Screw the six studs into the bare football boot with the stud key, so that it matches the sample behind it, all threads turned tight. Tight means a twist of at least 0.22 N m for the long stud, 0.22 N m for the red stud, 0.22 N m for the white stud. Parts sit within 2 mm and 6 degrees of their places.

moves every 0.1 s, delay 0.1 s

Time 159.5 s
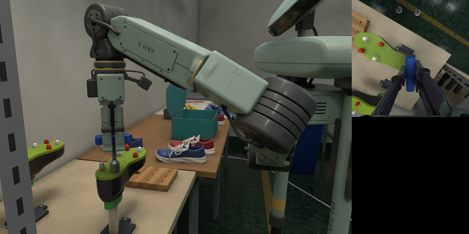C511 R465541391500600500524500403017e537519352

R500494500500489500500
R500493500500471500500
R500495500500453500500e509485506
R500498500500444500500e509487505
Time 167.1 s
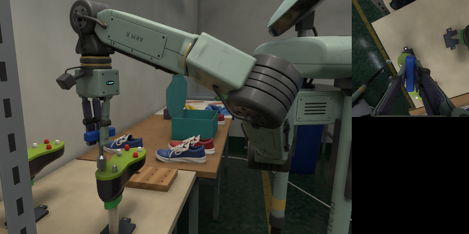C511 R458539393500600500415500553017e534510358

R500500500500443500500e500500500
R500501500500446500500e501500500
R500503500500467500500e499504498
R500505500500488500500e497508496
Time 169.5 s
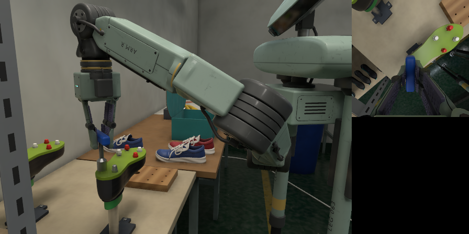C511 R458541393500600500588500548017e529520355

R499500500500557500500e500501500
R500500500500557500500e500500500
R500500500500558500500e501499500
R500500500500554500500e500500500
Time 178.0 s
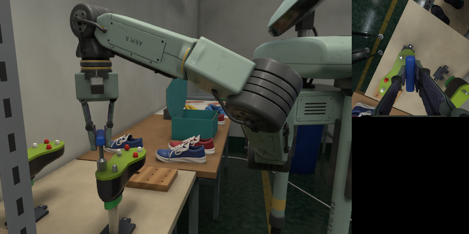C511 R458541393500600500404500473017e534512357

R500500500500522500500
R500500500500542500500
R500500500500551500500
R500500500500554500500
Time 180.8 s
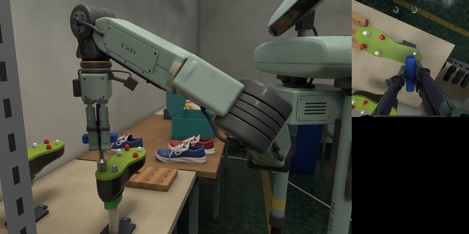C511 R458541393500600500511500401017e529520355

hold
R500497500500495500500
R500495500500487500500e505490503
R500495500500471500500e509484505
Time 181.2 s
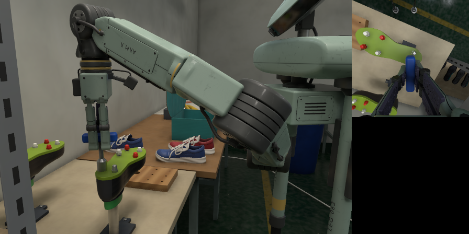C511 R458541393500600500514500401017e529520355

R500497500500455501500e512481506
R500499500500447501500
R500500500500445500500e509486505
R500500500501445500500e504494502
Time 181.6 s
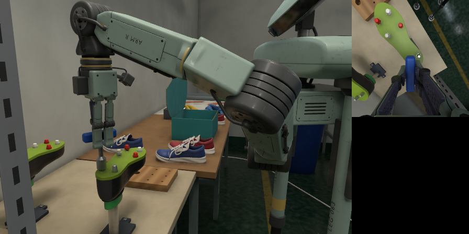C511 R458540393500600500572500430017e533512357

R500500500500446500500e500500500
R500500500500446500500e499502499
R500499500500446500500e501498501
R500499500500446500500e501500500
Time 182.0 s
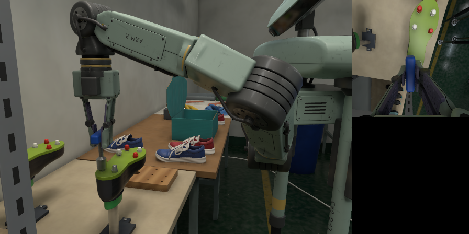C511 R458540393500600500600500503017e534511358

R500500500500446500500e501499501
R500500500500445500500e501500500
R500500500500445500500e499503498
R500499500500446500500e500501499
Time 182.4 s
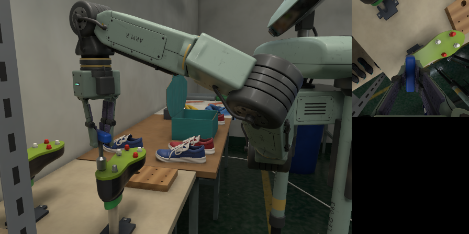C511 R458540393500600500567500574017e534511358

R500500500500445500500e501499500
R500499500500446500500e501500500
R500500500500446500500e500501500
R500500500500446500500e500502499
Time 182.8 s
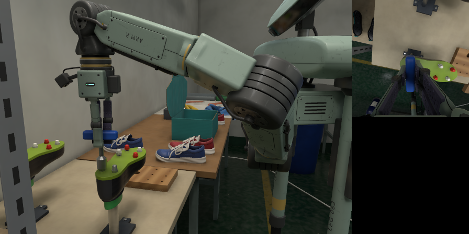C511 R458540393500600500493500600017e534511358

R500500500500446500500e500502499
R500499500500446500500e502498501
R500499500500445500500e500500500
R500499500500445500500e500498501
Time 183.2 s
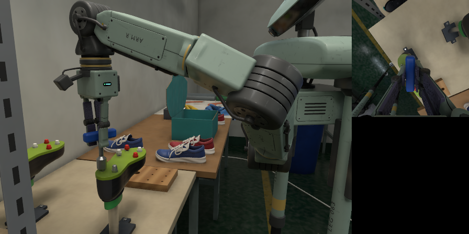C511 R458540393500600500423500564017e534511358

R500500500500446500500e501499500
R500500500500445500500e499503499
R500500500500446500500e502498501
R500500500500445500500e504495502
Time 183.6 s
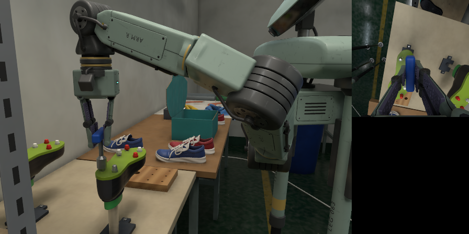C511 R458540393500600500401500489017e534511358

R501500500500449500500e504494502
R500503501500467500500
R500505500
R500504500500498500500
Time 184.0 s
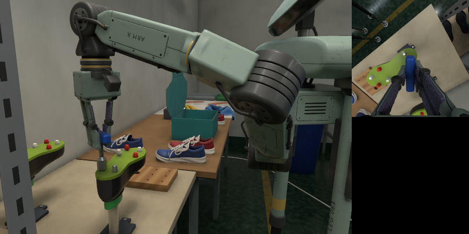C511 R458540393500600500424500436017e536509359

hold
hold
hold
R500499500500522500500
R500499500500543500500
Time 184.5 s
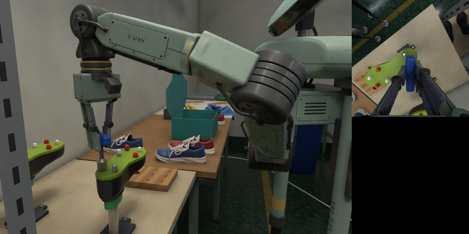C511 R458541393500600500424500435017e536509358

R500500500500553500500e486524491
R500500500500552500500
R500500500501554500500
R500500500501553500500e494509497
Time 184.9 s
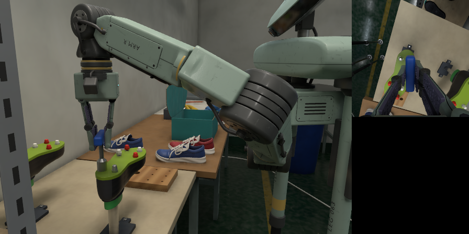C511 R458541393500600500400500499017e531517355

R500500500500552500500e498502499
R500500500500554500500e501499500
R500500500500553500500e499502500
R500500500500552500500e500501500
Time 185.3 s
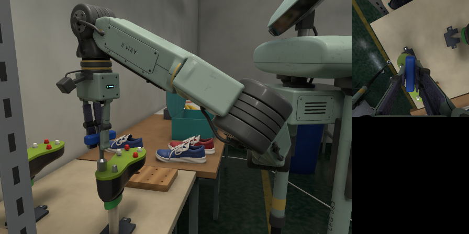C511 R458541393500600500429500570017e529520355

R500500500500553500500e501498501
R500500500500554500500e500499500
R500500500500553500500e502497500
R500500500500553500500
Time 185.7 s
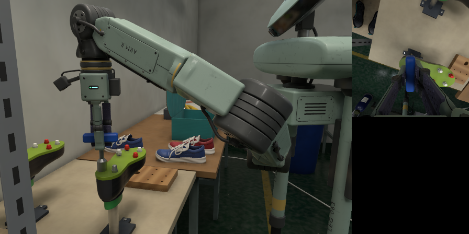C511 R458541393500600500498500600017e529520355

R500500500500552500500e500501500
R500500500500553500500e501499501
R500500500500552500500e502497501
R500500500500553500500e499502499
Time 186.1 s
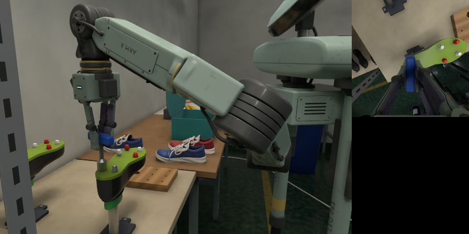C511 R458541393500600500569500573017e529520355

R500500500500553500500e499500500
R500500500500553500500e501498501
R500500500500554500500e500500500
R500500500500553500500e501501499
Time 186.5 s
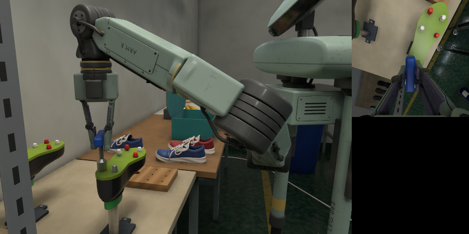C511 R458541393500600500600500503017e529520355

R500500500500553500500e500502499
R500500500500552500500e501498501
R499500500500545500500e500498501
R500500500500536500500
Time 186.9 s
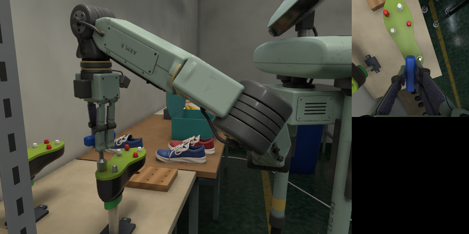C511 R458541393500600500573500432017e529520355

R500500501500530501500e501499500
R500500500500524501500e503496501
R500500500500519500500
R499500500500516500500
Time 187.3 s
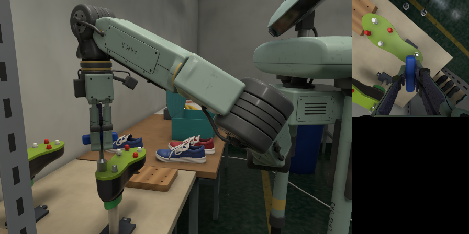C511 R458541393500600500536500407017e530519355

R500500500500510500500
hold
hold
R500496500500497500500
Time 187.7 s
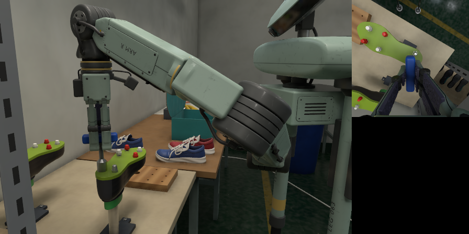C511 R458541393500600500523500403017e529521354

R500494500500489500500
R500492500500471500500
R500494501500453501500e513477507
R500498501500445500500e516475508
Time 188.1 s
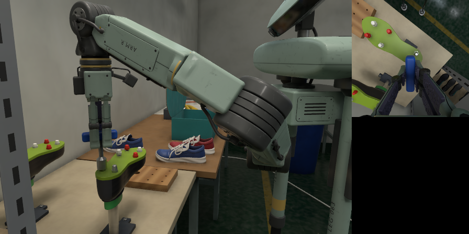C511 R458540393500600500543500410017e530518356

R500498500500443500500e510484506
R500497499501444500500e505492504
R500498499501443500500e502498501
R500498500500444500500e499501499
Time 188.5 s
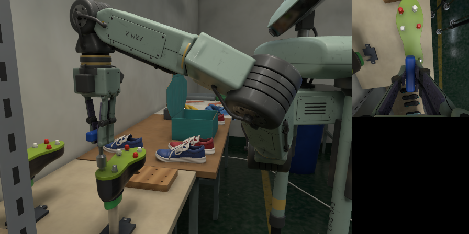C511 R458538393500600500596500470017e534510358

R500497500500446500500e500498501
R500494500500461500500
R501491501500477500500e498498503
R502492508500486500500e493504500
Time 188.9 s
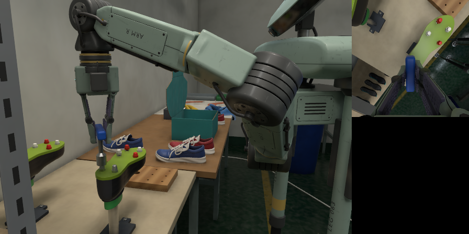C511 R458537393500600501591500541017e535509359

R502497516500488500500e494501502
R505498527500488500500e493497505
R507498535500488500500e488500505
R507499539500488500500e488498507
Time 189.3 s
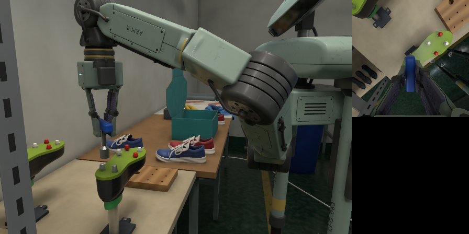C511 R459535400500600500581500558017e532509360

R507501538500488500500e487498508
R506501531500488500500e487502506
R504502522501488500500e491501504
R502504511501488500500e497499502
